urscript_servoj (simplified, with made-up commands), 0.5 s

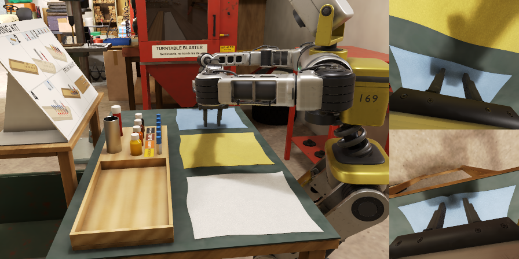R joints 75 58 -76 88 -93 90 -82, 474 -325 14, -3 8 -100, -93 -36 0, 41. L joints 85 -3 -93 81 -97 77 15, 406 -133 15, 7 -17 -98, 94 35 0, 41. Torso joints 307. Base. Camera 179 997 453, 24 -90 -37, -97 -25 -1
right: servoj([1.3083, 1.0129, -1.3274, 1.5408, -1.6258, 1.5734, -1.4274])
right: rq_move(160)
left: servoj([1.4914, -0.0584, -1.6151, 1.4120, -1.6927, 1.3478, 0.2698])
left: rq_move(159)
set_torso([0.307])
set_base([0.000, 0.000, 0.0000])

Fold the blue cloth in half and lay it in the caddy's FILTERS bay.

right: servoj([1.3043, 1.0090, -1.3292, 1.5325, -1.6243, 1.5706, -1.4309])
right: rq_move(171)
left: servoj([1.4857, -0.0619, -1.6198, 1.4041, -1.6945, 1.3463, 0.2737])
left: rq_move(166)
set_base([0.000, 0.000, 0.0001])
